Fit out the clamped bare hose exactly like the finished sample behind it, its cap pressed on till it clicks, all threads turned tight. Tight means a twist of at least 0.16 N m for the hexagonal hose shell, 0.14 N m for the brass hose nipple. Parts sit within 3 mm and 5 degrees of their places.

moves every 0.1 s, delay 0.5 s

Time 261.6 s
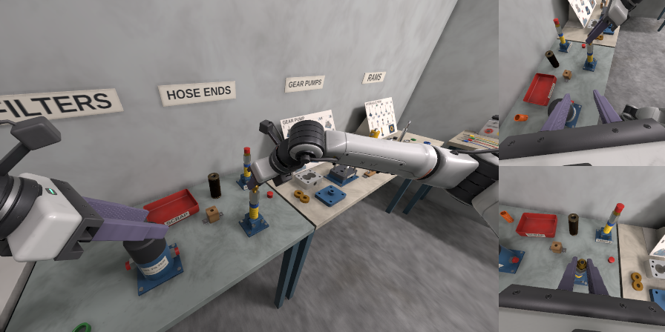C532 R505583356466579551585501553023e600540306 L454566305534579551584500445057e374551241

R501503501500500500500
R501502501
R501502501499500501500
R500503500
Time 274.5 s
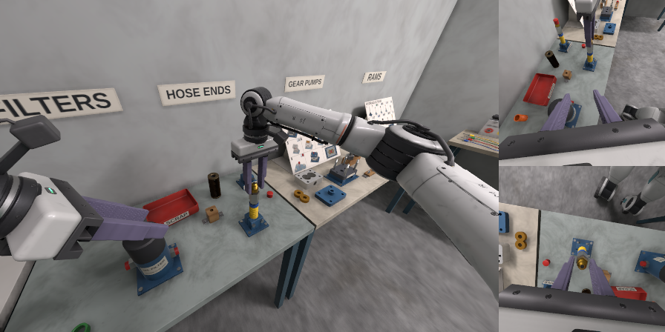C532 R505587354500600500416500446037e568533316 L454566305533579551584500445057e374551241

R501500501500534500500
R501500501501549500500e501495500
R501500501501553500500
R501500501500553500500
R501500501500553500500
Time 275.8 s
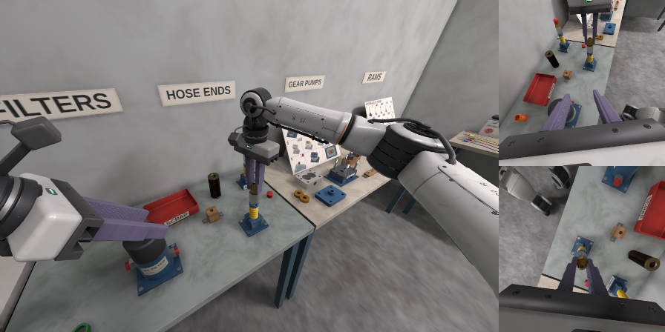C532 R505587354500600500435500576023e569532316 L454566305533579551584500445057e374551240

R501500501500553500500
R501500501500553500500
R501500501500554499500
R501500501500554499500
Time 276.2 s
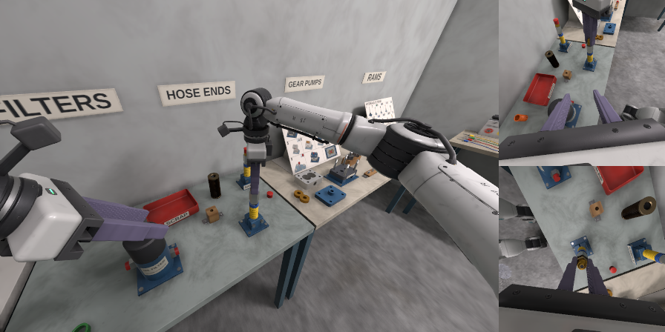C532 R505587354500600500510500599023e569532316 L454566305533579551584500445057e374551240

R501500501500553500500
R501500501500553500500
R501500501500554499500
R501500501500554500500
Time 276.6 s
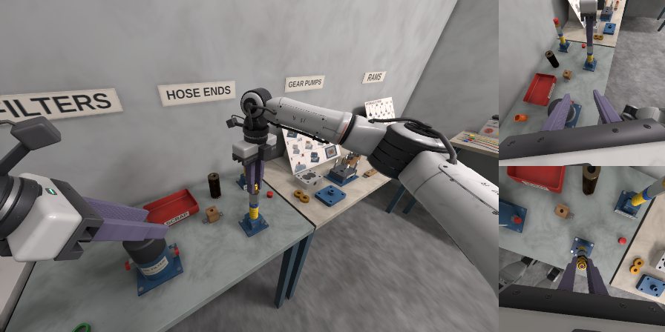C532 R505587354500600500579500562023e569532316 L454566305533579551584500445057e374551240

R501500501500554500500
R501500501500554499500
R501500501500553500500e500496500
R501500501500553500500
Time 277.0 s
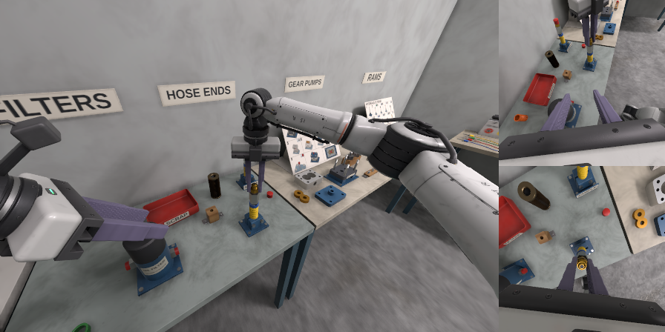C532 R505587354500600500597500476023e569532316 L454566305533579551584500445057e374551240

R501500501500542499500
R501500501500520500500
R501500501500505500500
hold
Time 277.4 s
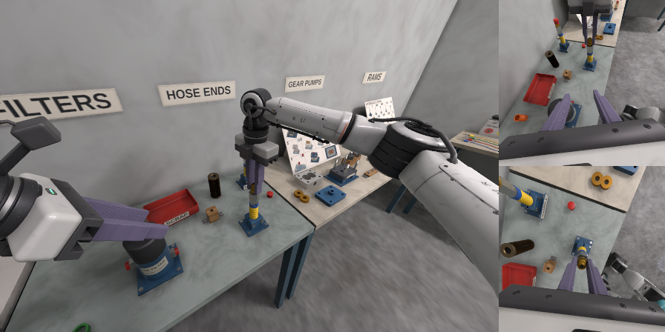C532 R505587354500600500558500419023e569532316 L454566305533579551584500445057e374551240

hold
R501500501500500500514
hold
hold
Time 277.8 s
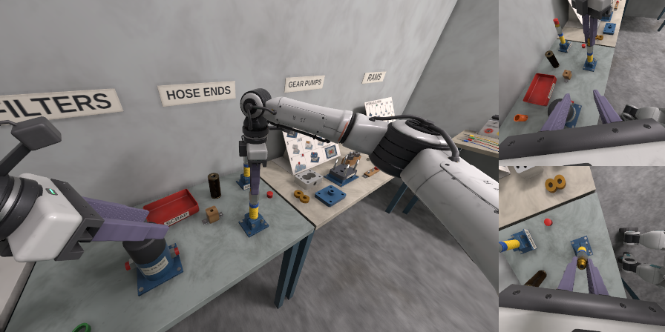C532 R505587354500600500505500400023e569531316 L454567305534579551584500445057e374551240

hold
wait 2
R499500499500488500500
R499500499500467500500
R500500500500452500500
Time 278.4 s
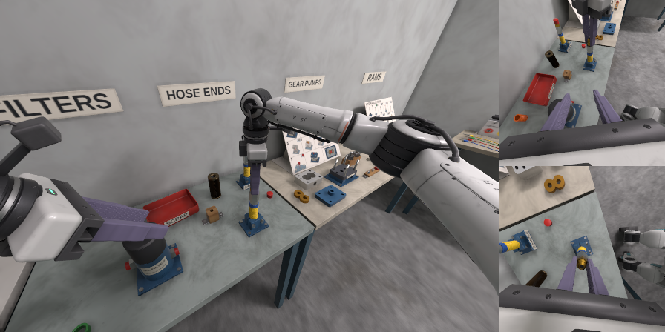C532 R505587355500600500505500400034e569531316 L454567305533579551584500445057e374551240

R500500500500448500500
R500500500500447500500
R500500500500447500500
R500500500500447500500
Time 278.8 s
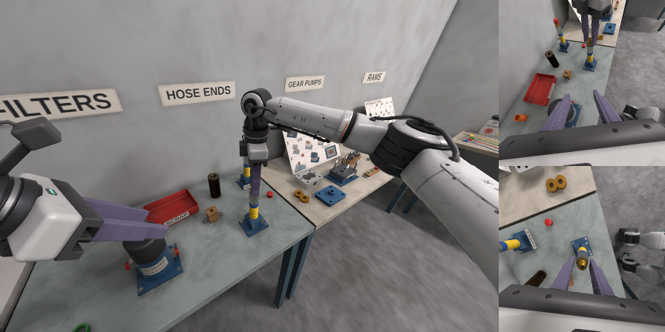C532 R505587355500600500512500401037e569531316 L454567305533579551584500445057e374551240

R500500500500447500500
R500500500500448500500
R500500500500448500500
R500500500500447500500
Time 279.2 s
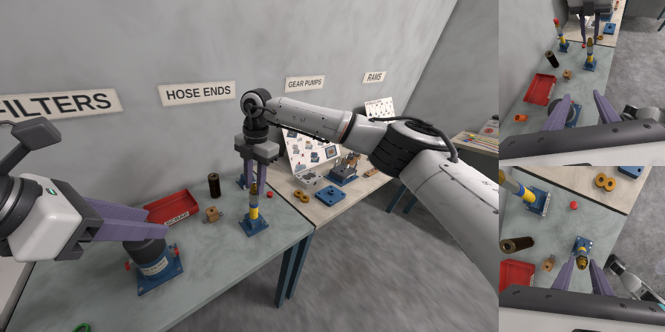C532 R505587355500600500577500436037e569531316 L454567305533579551584500445057e374551240

R500500500500447500500
R500500500500447501500
R500500500500447501500
R500500500500447500500
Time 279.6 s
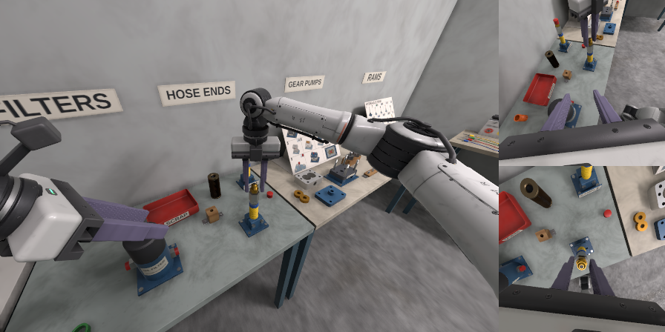C532 R505587354500600499599500511037e568532316 L454567305533579551584500445057e374551240

R500500500500447500500
R500500500500447500500
R500500500500448500500
R500500500500448500500
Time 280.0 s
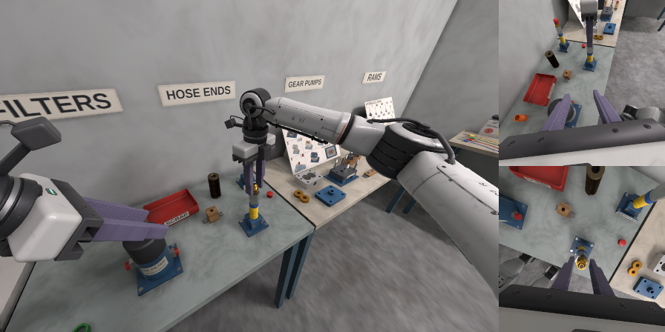C532 R505587354500600500561500580037e568532316 L454567305533579551584500445057e374551240

R500500500500447500500
R500500500500447500500
R500500500500447500500
R500500500500447500500
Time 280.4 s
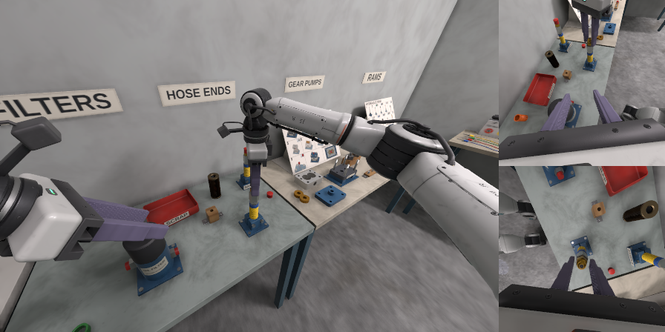C532 R505587355500600500475500597037e569533316 L454567305533579551584500445057e374551240

R500500500500447500500
R501500500500447500500
R501500500500447500500
R500500500500460500500
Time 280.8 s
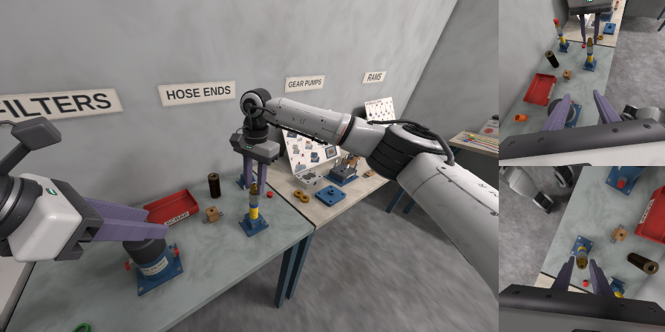C532 R505587354500600500418500558037e568533316 L454567305533579551584500445057e374551240

R500500500500481500500
hold
hold
R500500500500500500463
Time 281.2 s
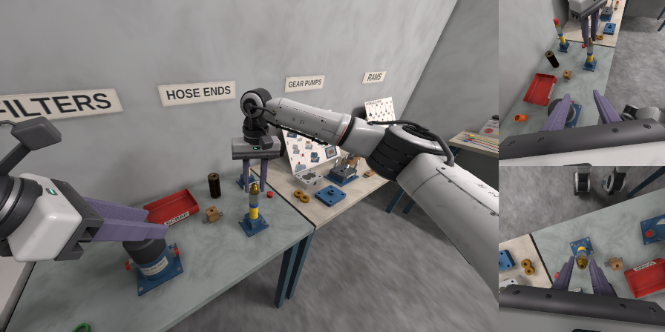C532 R505587354500600500404500471037e569533316 L454567305533579551584500445057e374551240

hold
hold
hold
hold
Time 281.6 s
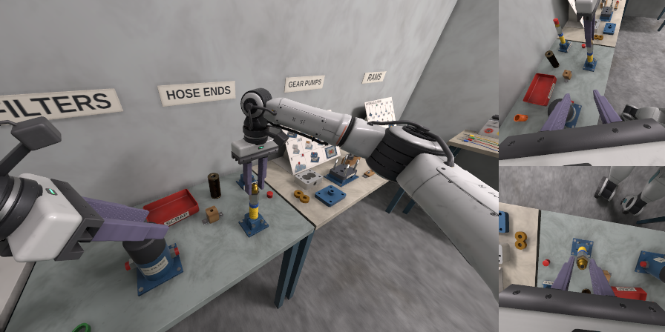C532 R505587354500600500416500446037e569533316 L454567305533579551584500445057e374551240

hold
R501500501500513500500
R501500501500534499500
R501500501500548499500
R501500501500553500500
R501500501500554500500e500495500
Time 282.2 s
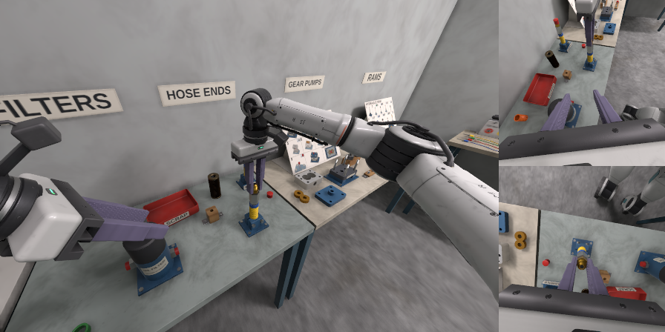C532 R505587354500600500416500446023e569533316 L454567305533579551584500445057e374551240

R501500501500553499500
R501500501500553499500
R501500501500554500500
R501500501500554500500
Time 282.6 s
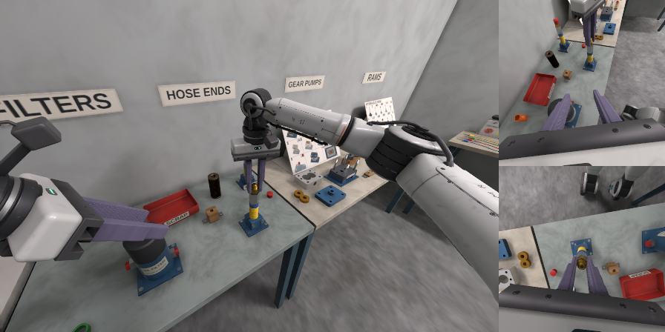C532 R505587354500600500401500486023e568533316 L454567305533579551584500445057e374551240

R501500501500553499500
R501500501500553499500
R501500501500554500500
R501500501500554500500
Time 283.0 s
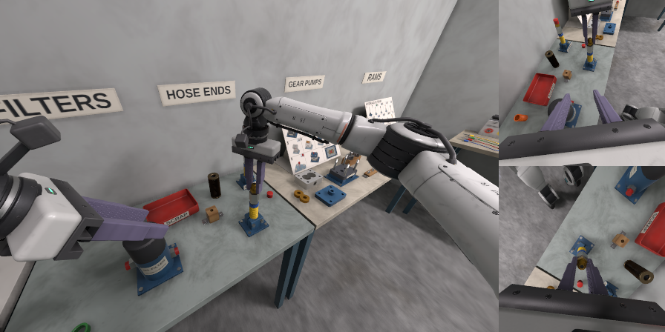C532 R505587354500600500421500561023e569532316 L454566305533579551584500445057e374551241

R501500501500554500500
R501500501500554500500
R501500501500553500500
R501500501500553500500
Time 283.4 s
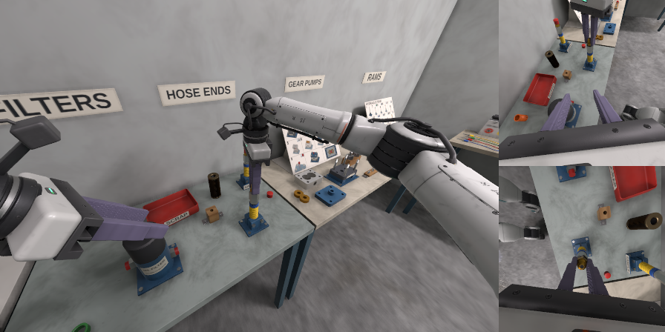C532 R505587354500600500490500599023e569532316 L454566305533579551584500445057e374551241

R501500500500554500500
R501500500500554500500
R501500500500553500500
R501500500500553500500
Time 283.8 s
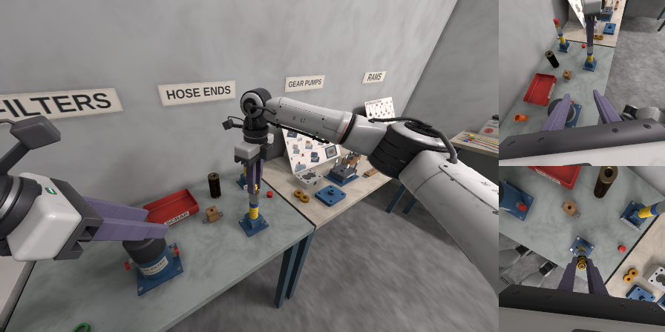C532 R505587354500600500565500576023e569532316 L454566305534579551584500445057e374551241

R501500501500553500500
R501500501500553500500
R501500501500553500500
R500500501500553500500
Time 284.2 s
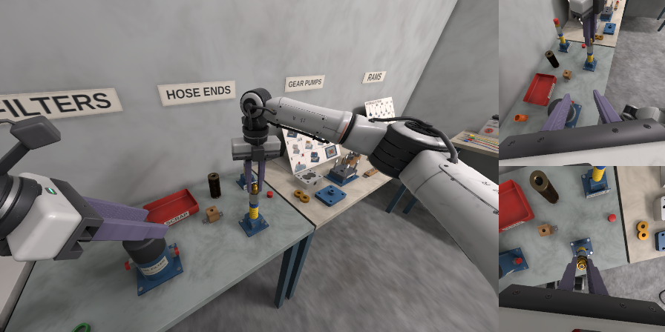C532 R505587354500600500600500505023e569531316 L454566305534579551584500445057e374551240

R500500501500553500500
R500500501500541500500
R501500501500519500500
R501500501500505500500
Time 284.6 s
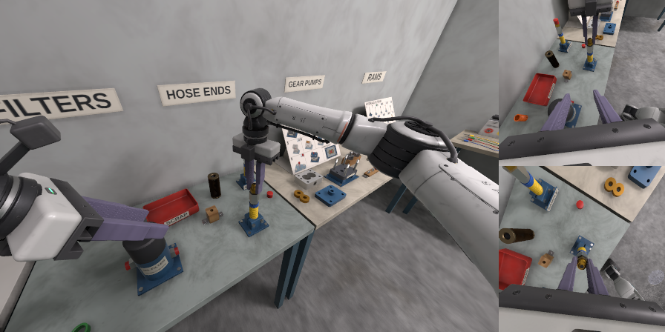C532 R505587354500600500573500432023e569531316 L454566305534579551584500445057e374551241

hold
hold
R500500501500499500514
hold
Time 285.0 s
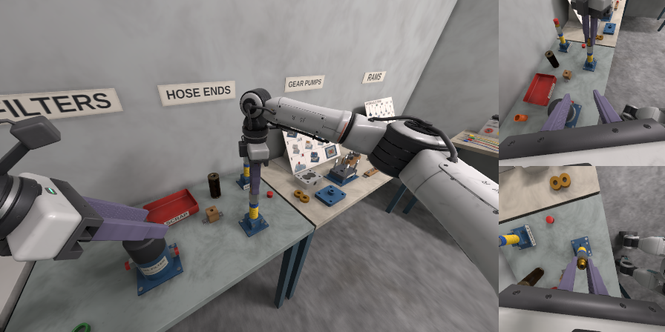C532 R505587354500600500508500400023e569531316 L454566305533579551584500445057e374551241

hold
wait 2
R500500500
R500500499500488500500
R500500499500467500500
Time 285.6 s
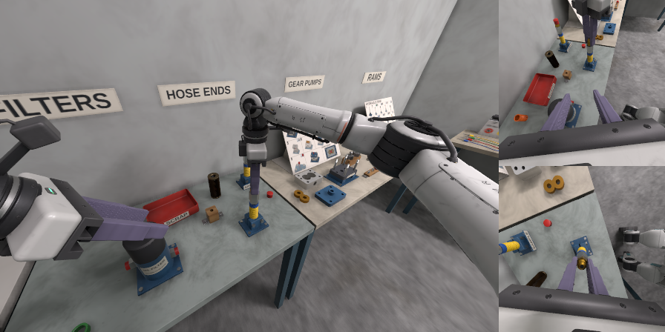C532 R505587354500600500504500400023e569531316 L454566305533579551584500445057e374551241

R500500500500452500500
R500500500500447500500
R500500500500447500500
R500500500500447500500
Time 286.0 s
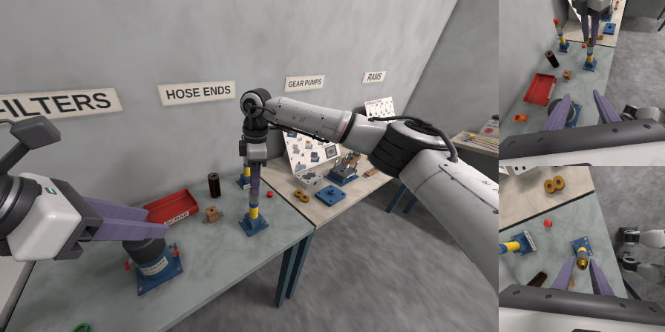C532 R505587355500600500504500400037e569531316 L454566305533579551584500445057e374551240

R500501500500447500500
R499501500500447500500
R499500500500447501500
R500499500500448501500
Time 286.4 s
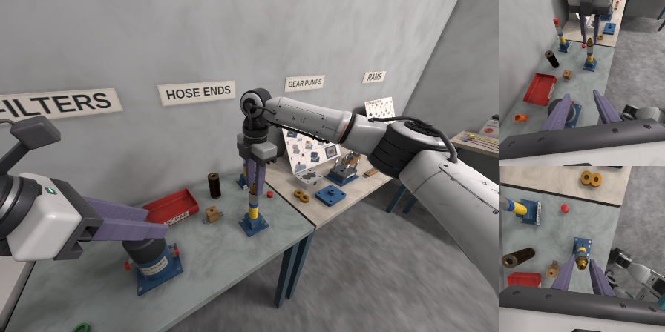C532 R505587355500600500563500422037e569531316 L454566305533579551584500445057e374551240

R501500500500448500500
R500500500500447500500
R499500500500447500500
R500500500500447500500
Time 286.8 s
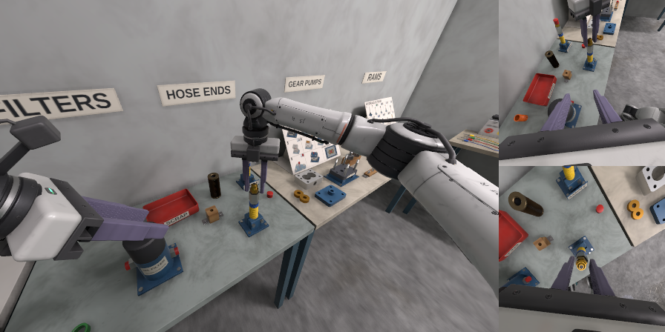C532 R505587355500600500600500491037e568532316 L454566305533579551584500445057e374551240

R500500500500447500500
R500500500500447500500
R500500500500447500500
R500500500500447500500
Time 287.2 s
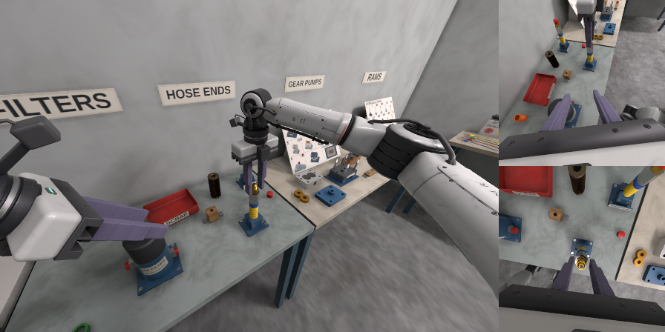C532 R505587355500600500575500566037e569532316 L454566305533579551584500445057e374551240

R500500500500447500500
R500500500500448500500
R500500500500448500500
R500500500500447500500
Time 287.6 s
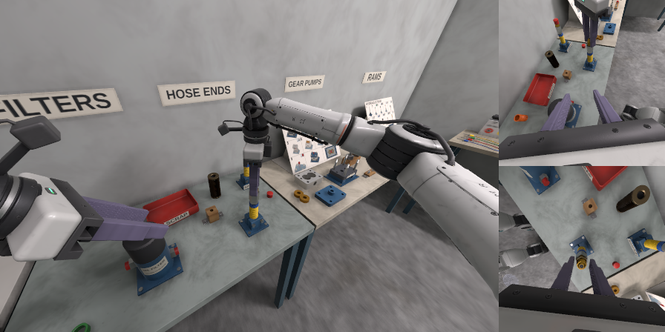C532 R505587354500600500495500600037e569533316 L454566305533579551584500445057e374551240

R500500500500447500500
R500500500500447500500
R501500500500447500500e500495500
R501500500500447500500
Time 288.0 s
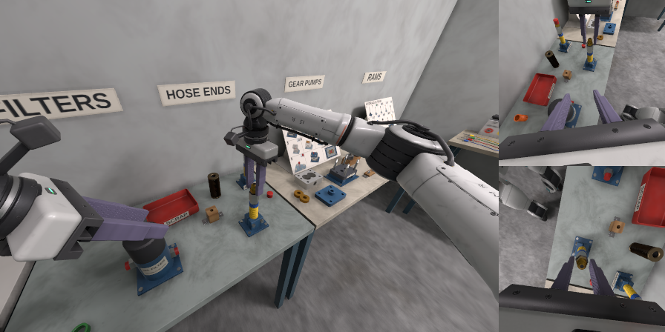C532 R505587354500600500431500573037e569533316 L454566305533579551584500445057e374551240

R500499501500459500500
R499500500500481500500
hold
hold
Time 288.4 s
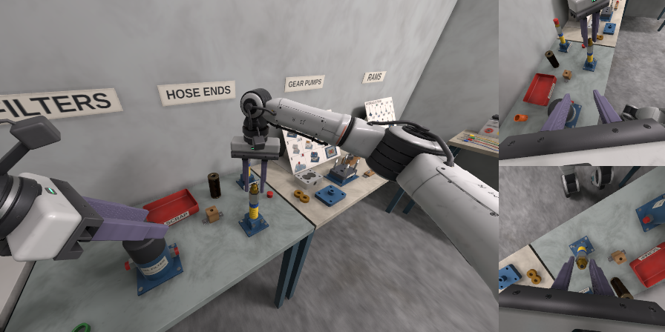C532 R505587354500600500400500501037e569533316 L454566305533579551584500445057e374551240

R500500500500500500463
hold
hold
hold
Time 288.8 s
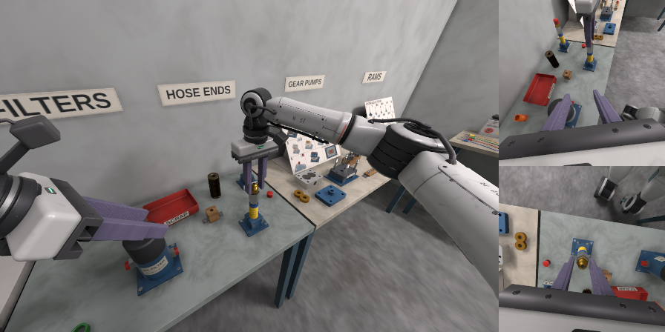C532 R505587355500600500416500446037e569532316 L454566305533579551584500445057e374551241

hold
hold
R501500501500512500500
R501500501500534500500
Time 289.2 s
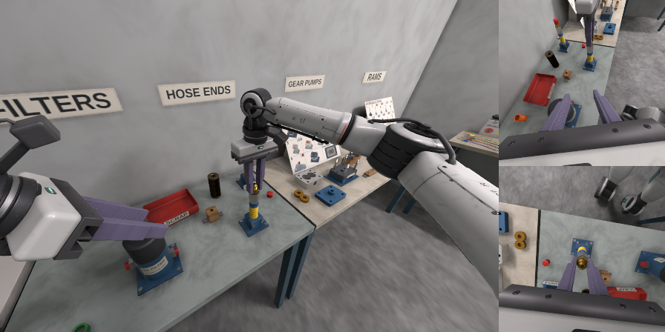C532 R505587354500600500416500446023e569532316 L454566305533579551584500445057e374551241

R501500500500548500500
R501500500500553500500
R501500500500553499500
R501500500500553499500
R501500501500553500500
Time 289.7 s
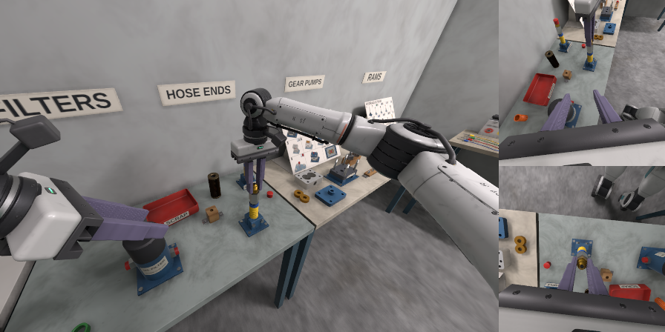C532 R505587354500600500409500459023e569532316 L454566305533579551584500445057e374551241

R501500501500553500500
R501500501500553500500
R501500501500553500500
R500500501500553500500
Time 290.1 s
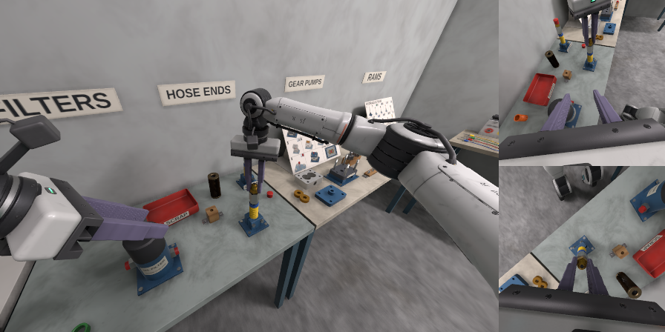C532 R505587354500600500407500536023e569532316 L454566305533579551584500445057e374551241

R500500501500553500500
R500500501500553500500
R501500501500553500500
R501500501500553500500
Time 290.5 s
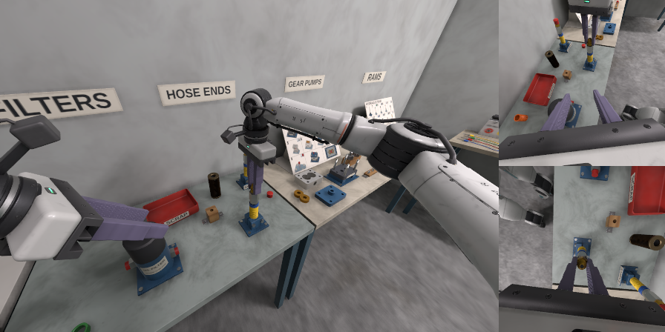C532 R505587354500600500461500592023e569532316 L454566305533579551584500445057e374551241

R501500501500553500500
R500500501500553500500
R500500501500553500500
R501500501500553500500
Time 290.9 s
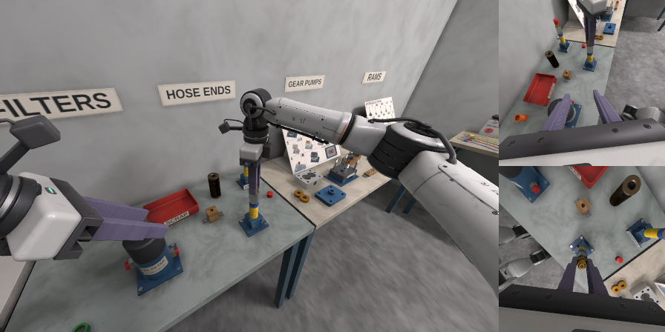C532 R505587354500600500540500592023e569532316 L454566305533579551584500445057e374551241

R501500501500553500500
R501500501500553500500
R501500501500553500500
R501500501500553500500
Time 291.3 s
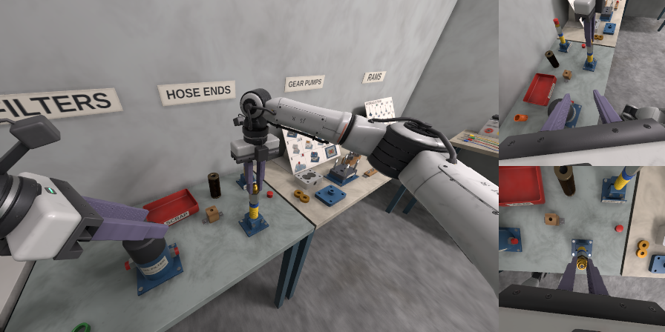C532 R505587354500600500594500535023e569532316 L454566305533579551584500445057e374551241

R501500501500553500500
R501500501500553500500
R501500501500553500500
R501500501500541500500
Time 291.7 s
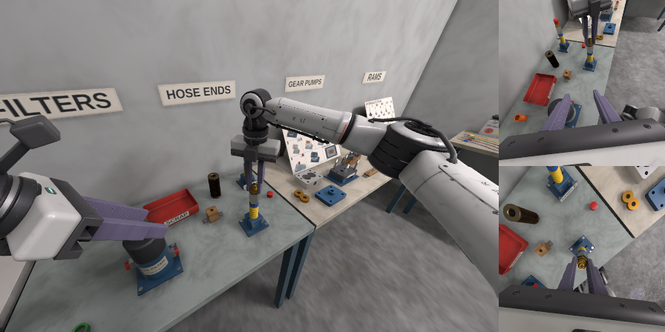C532 R505587354500600500590500457023e569532316 L454566305533579551584500445057e374551241

R501500501500520500500
hold
hold
R501500501500499500514
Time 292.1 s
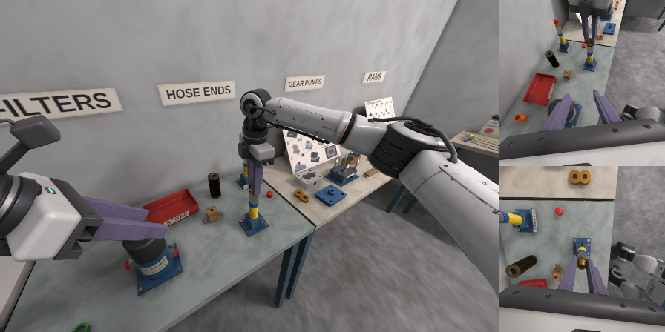C532 R505587354500600500531500405023e569531316 L454566305534579551584500445057e374551241

hold
hold
hold
R500500500500496500500
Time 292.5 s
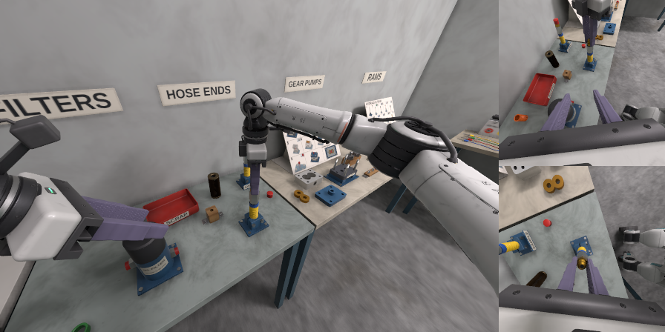C532 R505587354500600500504500400023e569531316 L454566305533579551584500445057e374551241

R500500499500478500500
R500500499500458500500
R500500500500449500500
R499500500500447500500
R499500500500447500500
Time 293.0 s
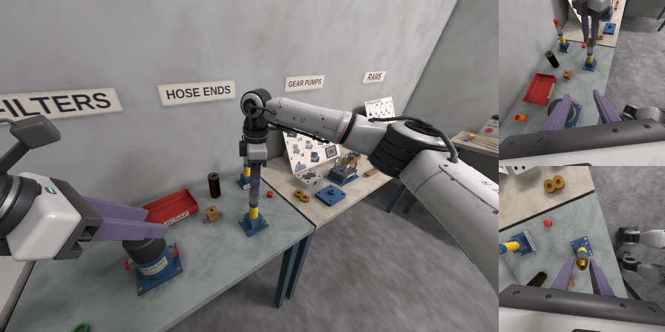C532 R505587355500600500504500400037e569531316 L454566305533579551584500445057e374551241

R500500500500447500500e502497499
R500500500500447500500
R500500500500447500500
R500501500500447500500
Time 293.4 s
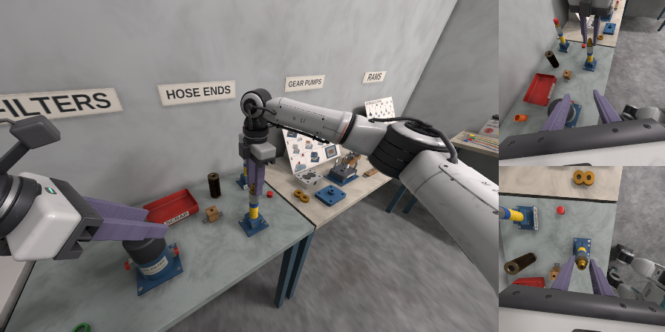C532 R505587355500600500554500416037e569532316 L454566305533579551584500445057e374551241

R500500500500447500500
R500500500500447500500
R500500500500447501500
R500500500500448500500
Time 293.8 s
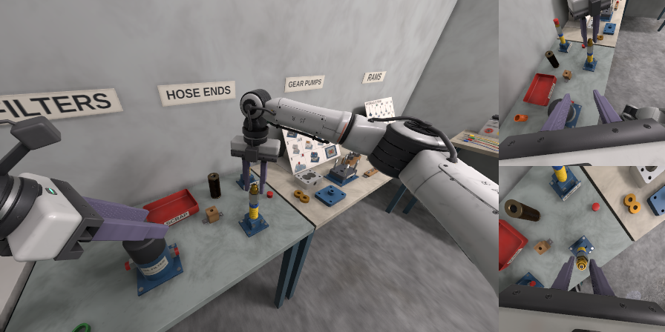C532 R505588354500600500598500481037e569531316 L454566305533579551584500445057e374551240

R500500500500448500500
R500500500500447500500
R500500500500447500500
R500500500500447500500
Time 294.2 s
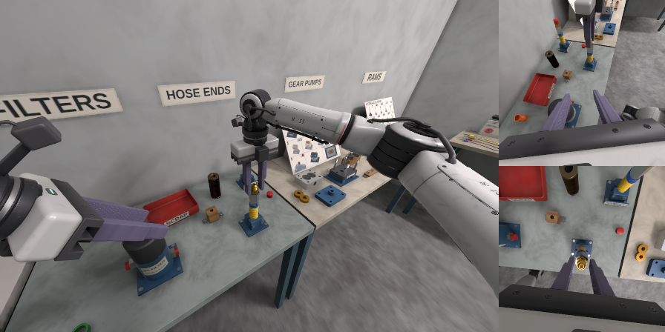C532 R505588354500600500581500558037e568532316 L454567305533579551584500445057e374551240

R500500500500447500500
R500500500500447500500
R500500500500447500500
R500500500500447500500
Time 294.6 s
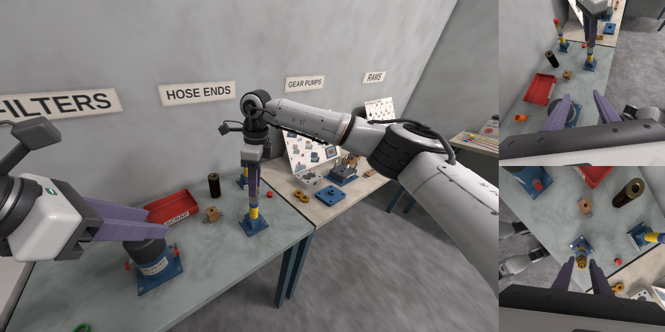C532 R505588355500600500515500599037e569532316 L454567305533579551584500445057e374551240

R500500500500448500500
R500500500500448499500
R500500500500447499500
R500500500500447500500
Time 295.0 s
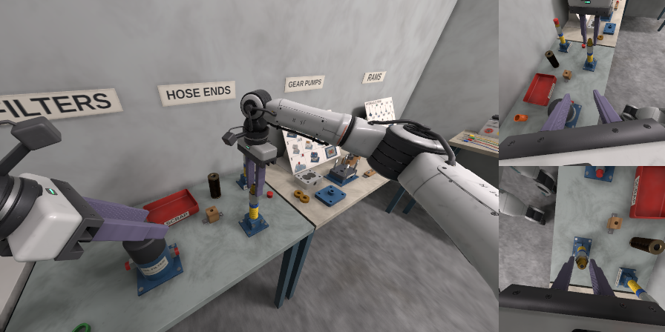C532 R505588354500600500439500579037e569533316 L454567305533579551584500445057e374551240

R500500501500451500500
R500500501500469500500
hold
hold
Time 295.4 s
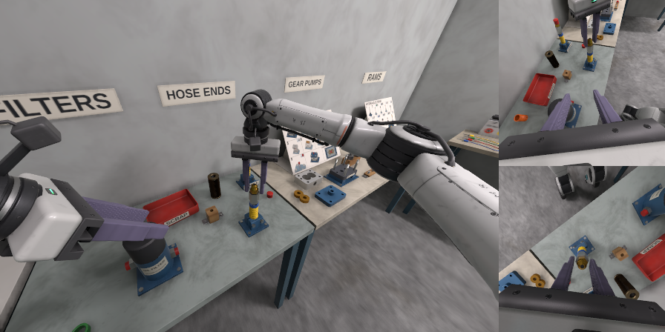C532 R505588354500600500401500511037e569533316 L454567305533579551584500445057e374551240

R500500500500500500463
hold
hold
hold
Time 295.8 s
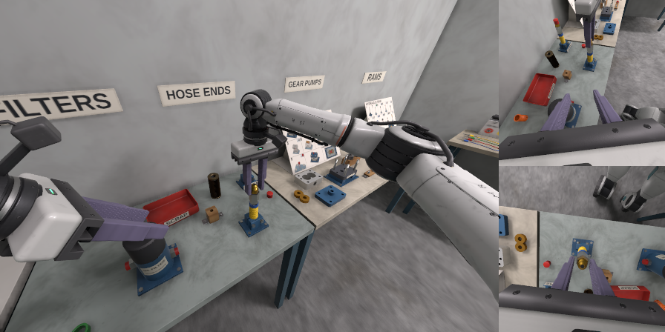C532 R505588355500600500415500447037e568533316 L454567305533579551584500445057e374551240

hold
R501500500
R501500500500504500500
R501500500500523500500
R501500500500544500500
